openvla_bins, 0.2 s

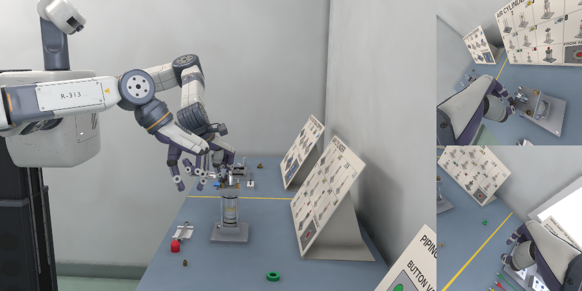R -57 81 817, 1 98 21, 100 -2 8, 12, tips 15 28 124, 16 66 126, 7 44 74, -10 40 66, -22 39 60. L 16 98 1217, 1 98 20, -72 15 -68, 0, tips 15 -36 124, 16 -56 125, 6 -44 69, -10 -40 61, -21 -40 55. Base. Camera 517, -1 -98 -20

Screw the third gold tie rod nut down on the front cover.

128 128 128 128 128 128 32 128 128 128 128 128 128 128 128 128 128 128 128 128 128 128 128 128 128 128 201 144 0 128 128 128 128 128 128 128 128 127 128 128 127 128 128 127 128 128 128
